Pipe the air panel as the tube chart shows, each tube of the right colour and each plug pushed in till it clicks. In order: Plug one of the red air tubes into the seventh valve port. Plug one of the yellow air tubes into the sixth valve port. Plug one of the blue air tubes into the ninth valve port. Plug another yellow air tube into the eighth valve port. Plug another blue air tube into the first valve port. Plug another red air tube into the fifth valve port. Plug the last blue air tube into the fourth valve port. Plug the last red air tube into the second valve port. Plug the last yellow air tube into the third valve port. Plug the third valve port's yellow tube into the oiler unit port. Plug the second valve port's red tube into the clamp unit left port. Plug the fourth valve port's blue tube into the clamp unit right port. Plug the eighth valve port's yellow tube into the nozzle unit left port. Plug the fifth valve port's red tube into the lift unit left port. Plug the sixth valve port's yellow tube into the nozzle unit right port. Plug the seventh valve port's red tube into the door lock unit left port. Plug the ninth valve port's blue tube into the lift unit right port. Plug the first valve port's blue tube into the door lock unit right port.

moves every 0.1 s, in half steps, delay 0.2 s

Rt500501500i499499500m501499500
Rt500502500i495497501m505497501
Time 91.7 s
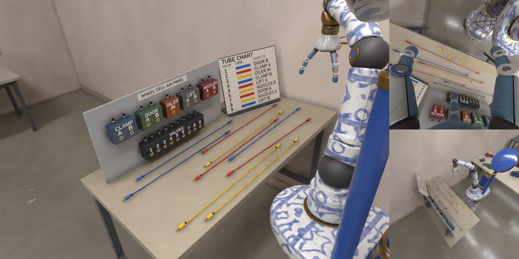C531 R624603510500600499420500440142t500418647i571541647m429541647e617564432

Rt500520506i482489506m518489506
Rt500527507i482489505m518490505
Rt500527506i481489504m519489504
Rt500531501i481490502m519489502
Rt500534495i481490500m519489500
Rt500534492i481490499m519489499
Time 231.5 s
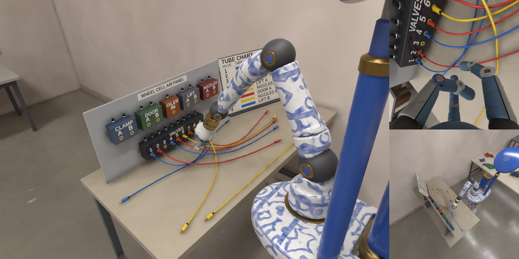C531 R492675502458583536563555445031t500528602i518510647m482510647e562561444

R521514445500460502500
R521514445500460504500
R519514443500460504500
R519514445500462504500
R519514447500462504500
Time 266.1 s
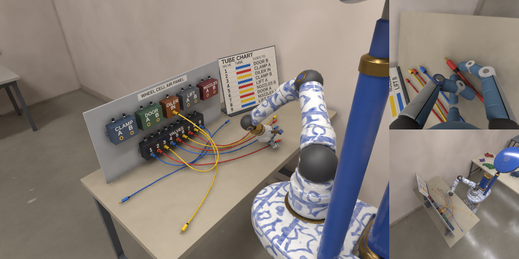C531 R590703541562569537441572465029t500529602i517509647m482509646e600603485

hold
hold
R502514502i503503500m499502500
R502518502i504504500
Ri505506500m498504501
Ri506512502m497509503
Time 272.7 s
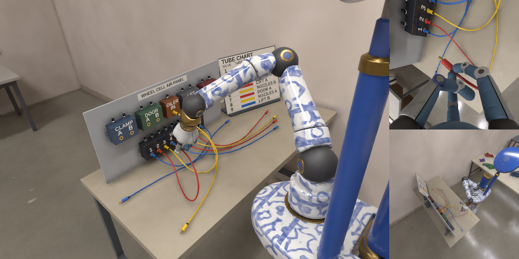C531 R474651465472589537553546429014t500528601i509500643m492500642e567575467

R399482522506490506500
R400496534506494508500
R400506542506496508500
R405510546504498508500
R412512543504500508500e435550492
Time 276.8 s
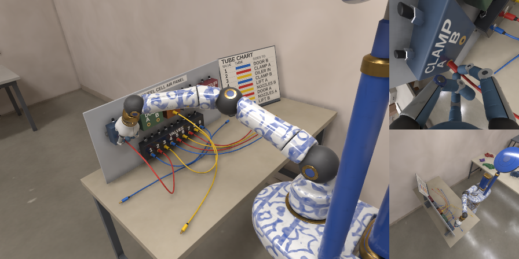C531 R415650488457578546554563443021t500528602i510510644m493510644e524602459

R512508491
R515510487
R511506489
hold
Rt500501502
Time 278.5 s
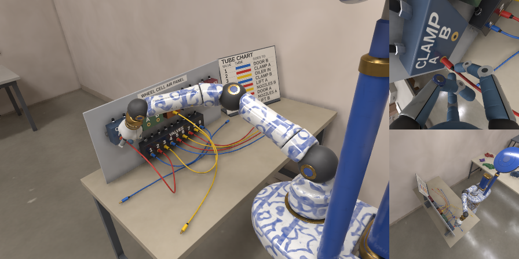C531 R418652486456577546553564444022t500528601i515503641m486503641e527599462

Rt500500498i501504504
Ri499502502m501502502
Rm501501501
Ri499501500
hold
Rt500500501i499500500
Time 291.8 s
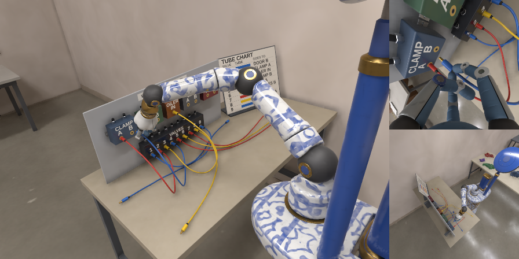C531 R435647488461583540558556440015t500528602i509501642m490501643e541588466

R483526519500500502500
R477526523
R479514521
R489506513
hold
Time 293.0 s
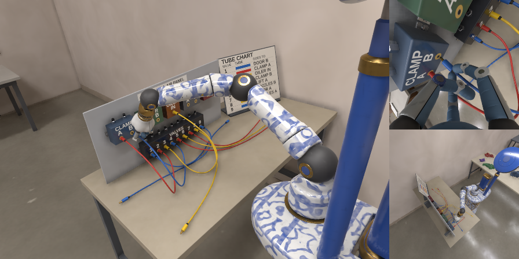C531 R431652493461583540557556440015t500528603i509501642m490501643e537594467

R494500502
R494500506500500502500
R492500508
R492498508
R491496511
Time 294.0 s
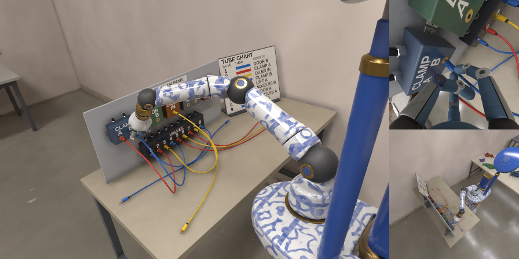C531 R427651497459581542557558442019t500528603i508507643m490508644e533597465

R483504521
hold
R496504504
R506506496
R511508489
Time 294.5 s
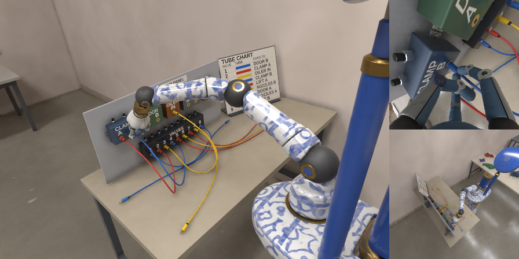C531 R425650498460581542557558442022t500528601i509511644m490511644e532598465

R513510487t500500501
R509506489t500500502i487497494m514498493
Ri488502495m513502494
hold
Rt500500498
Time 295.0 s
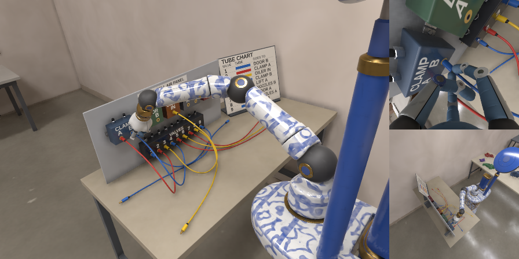C531 R427652496459581542556559442015t500528602i508500643m490500643e535595466

hold
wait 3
Rt500500501i507504499m493504499
hold
Rt500500502i507504499m492504499
Ri510506502m490506501
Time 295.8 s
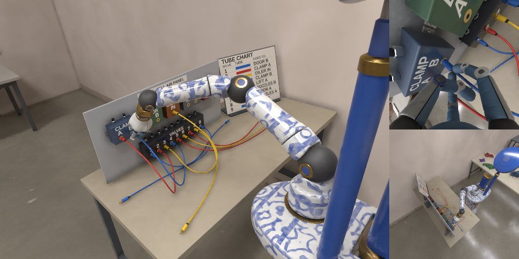C531 R428652496459581542556559442020t500528601i511503642m487503642e535595466

Ri507506504m495505503
Rt500500498i503505504m499504504
Ri500503503m502502503
hold
Rm502501501
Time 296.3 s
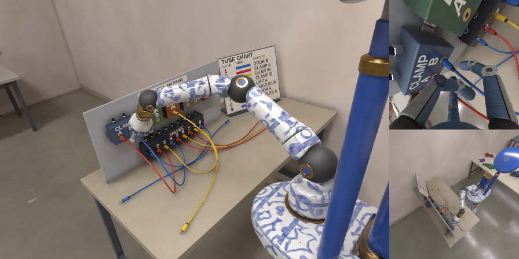C531 R428652496459581542556559442032t500528601i519510646m480510646e535595466

hold
Rt500500501
Ri499500500
R502496498t500500502
R511476487
R525456474500498500500
R540450460502488500500
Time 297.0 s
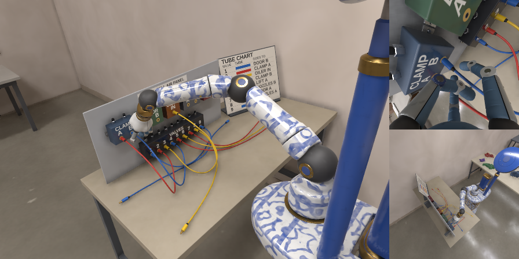C531 R429650495459581542556559442031t500529602i518510646m482511647e536593466

R549458451502478502500e567454510
R553478449500470502500e575464518
R551498449500464502500e575476522
R549508449500462502500
R549508451500460502500
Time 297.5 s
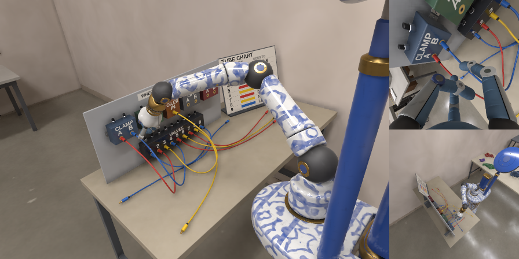C531 R441642482449579534566561456031t500528603i518510646m482511647e554583468

R549508451500460502500
R547508451500460502500
R547508451498460502500
R547508451498460504500
R547510453500462504500
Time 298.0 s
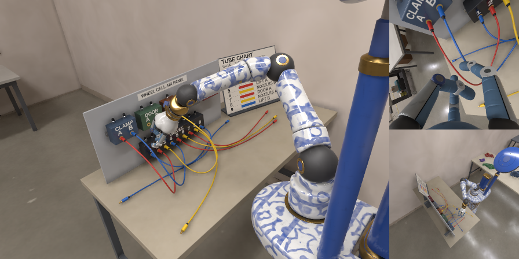C531 R453644468438577514575563482031t500529602i518510646m482511647e571582473

R545514453500460502500e550542535
R543518455498460502500e544554539
R542522457498460504500e540558538
R538526460498460504500e532564536
R536530462498460502500e526570537
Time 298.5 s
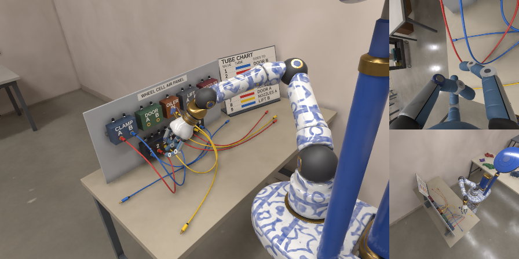C531 R465648455435575492575566509031t500529602i518510646m482511647e585591481

R534536466498460502500
R532542466498460502500
R528546470498462502500
R526550472496462502500
R527556474496462502500
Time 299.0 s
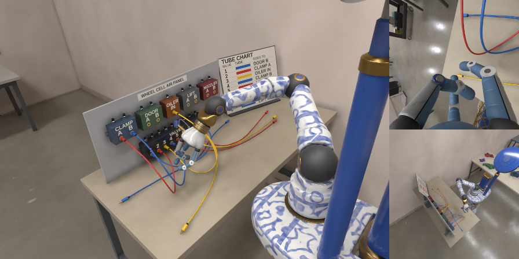C531 R474658445440573468565568534031t500528603i518510646m482511647e590610490

R525558476498462502500
R523558475498460502500
R523558475498462502500
R522564473498462502500
R518570471498464502500
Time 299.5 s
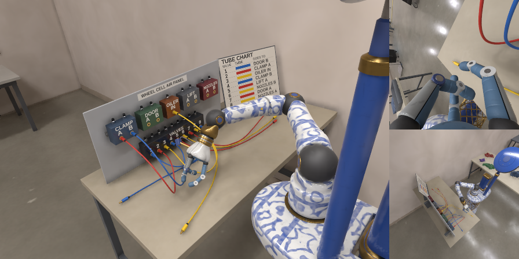C531 R482674437453571447547571553031t500528603i518510646m482511647e589632493

R504580466498474500500e470566498
R492584464500486500500
R488568471
R491546481
R495522490
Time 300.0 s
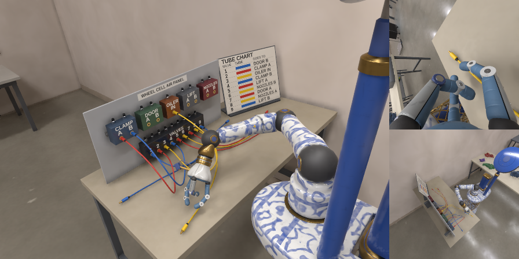C531 R483693428464569437534572560031t500529602i518510646m482511647e584645493

R498506498500500500500
hold
hold
hold
R493512486
R486524475
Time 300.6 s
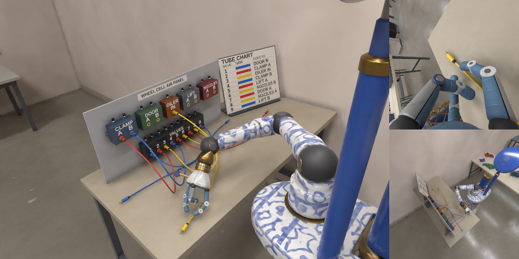C531 R482697426465569437534572561031t500528602i518510646m482511647e581648493

R484528473
R489524477
R491518481
R491516485
hold
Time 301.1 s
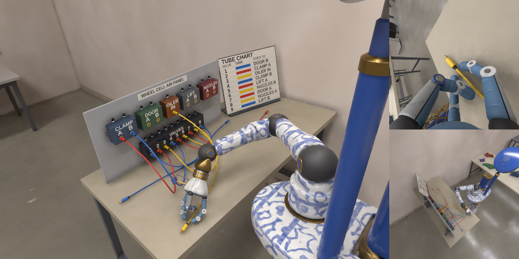C531 R479703420465570437534572561031t500528603i518510646m482511647e576650492

Ri501502501
Ri502505502m497505502
R500504498500498500500i503507503m496508503
Ri504509504m495510504
Ri504511504m494512504
Ri490500501m510500501
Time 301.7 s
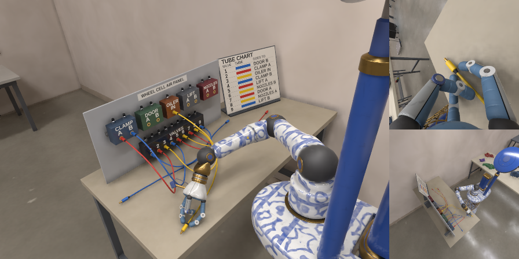C531 R478704419465569437534572561029t500528603i517509646m483509646e574651492

Ri484493493m516494493
Ri484494491m516494492
Ri493498495m507498495
Ri491500496m508501497
Ri490499495m509500496
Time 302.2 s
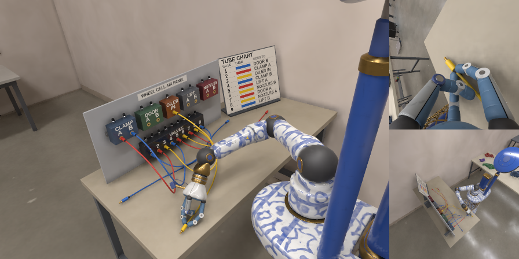C531 R478705419465570437534572561017t500529602i510505644m491505644e574651492

Rt500500499i489498495m510499496
hold
hold
hold
Ri485492490m515491490
hold
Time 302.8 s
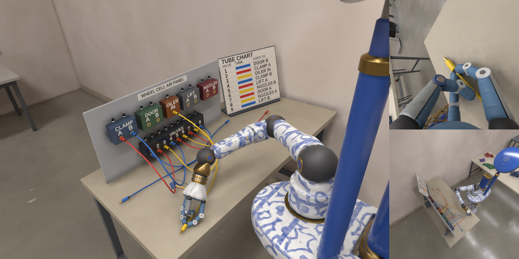C531 R478704419465570437534572561018t500528602i509505644m491505644e574651492

Rm515493490
Rt500500501i486498492m514498492
Ri486500493m514500493
hold
hold
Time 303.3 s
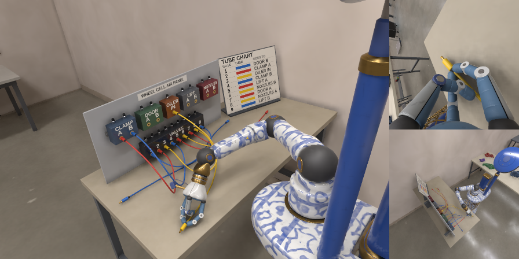C531 R478704419465570437534572561015t500528602i509500643m491500642e574651492

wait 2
R504470506500502500500
R509442513500504500500
R522426531502512500500e541460508
R531420548502520498500
R538418558502526498500
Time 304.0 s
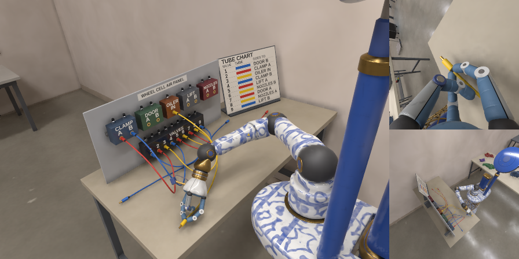C531 R479696421463570438535572560015t500529603i509500643m491500643e579645493

R540420562502528498500
R542422564500528496500
R542424564500528496500
R542424566502530498500
R542428568502532498500e577460473
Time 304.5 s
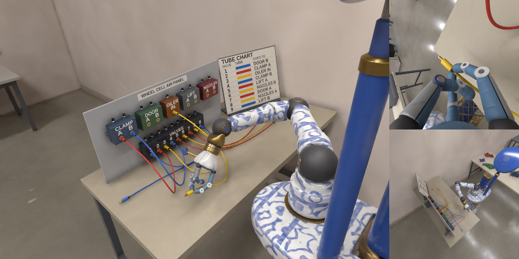C531 R489674438451572451551570550015t500528603i509500643m491500643e601629492

R544434573502532496500
R547442577500534496500
R549450581500536496500
R551458585500536496500
R551468589500536494500
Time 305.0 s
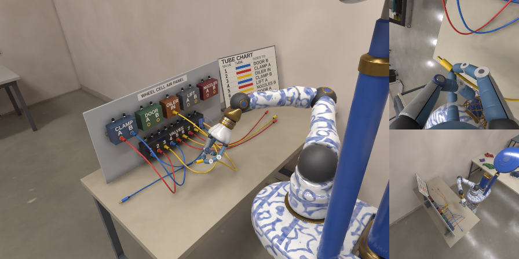C531 R500658456441574467564568536015t500529602i509500643m491500643e618620485

R552474591500538494500
R554480591500538494500
R554484591500538496500
R554486593502538496500
R554486593502538494500e524480471
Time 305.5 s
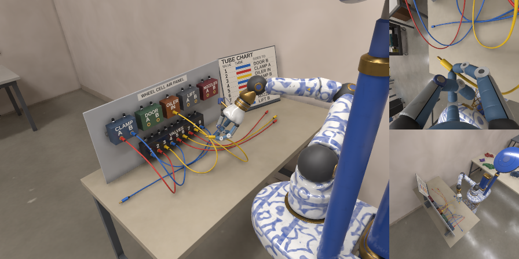C531 R516649484436576490576564507015t500528603i509500643m491500643e635613472

R554486593500538494500
R552486593500538494500
R552486591502540494500
R554484591502540494500
R552484593500538494500
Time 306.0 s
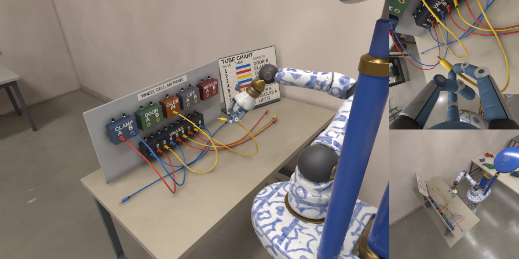C531 R530646509440579512577561480015t500529602i509500643m491500643e640607465

R550486595500538496500
R542488598502538496500
R528490601502538494500e465478520
R500496604502532496500
R474502604502526498500
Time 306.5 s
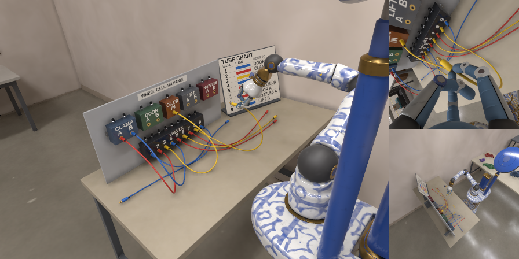C531 R544642536451582531568557454015t500528603i509500643m491500643e635601466

R452508595502518498500
R433512586502512498500
R427514581504510500500
R428514572504508500500
R441510556
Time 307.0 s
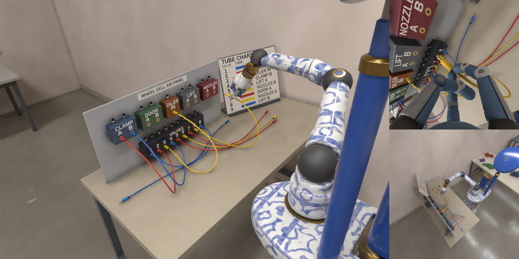C531 R534644561460583538559555442015t500529602i509500643m491500643e614602481

R458508539502504500500
R477506519
hold
hold
hold
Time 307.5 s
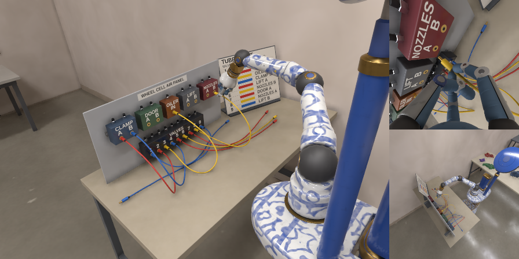C531 R523647572461583540557556440015t500528603i509500643m491500643e601605486

R489514511
R477528521
R471528526500498498500
R475518524
R485508513
